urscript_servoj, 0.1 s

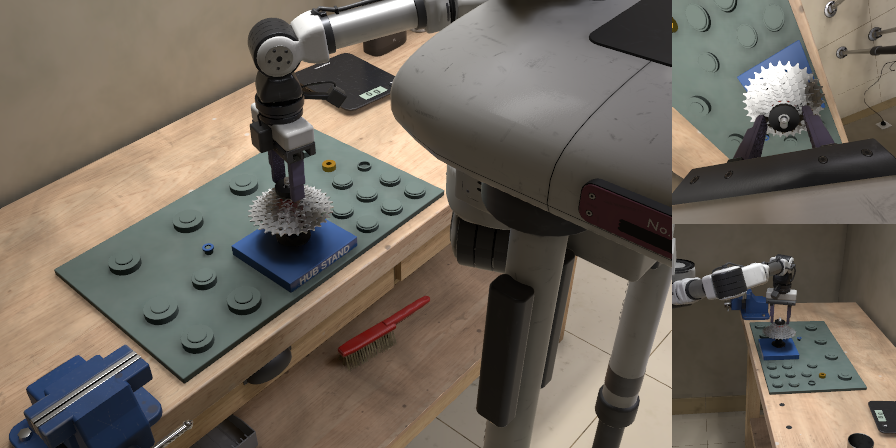R joints 66 112 -83 125 112 -83 163, 623 0 148, 1 1 -100, -97 25 0, 50. Torso joints 662. Base. Camera -149 628 840, 57 -54 -62, -71 -70 -6
servoj([1.1594, 1.9512, -1.4447, 2.1747, 1.9559, -1.4432, 2.8399])
rq_move(138)
set_torso([0.662])
set_base([0.000, 0.000, 0.0000])

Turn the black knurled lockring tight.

servoj([1.1589, 1.9479, -1.4432, 2.1745, 1.9542, -1.4463, 2.8234])
set_base([0.000, 0.000, 0.0001])
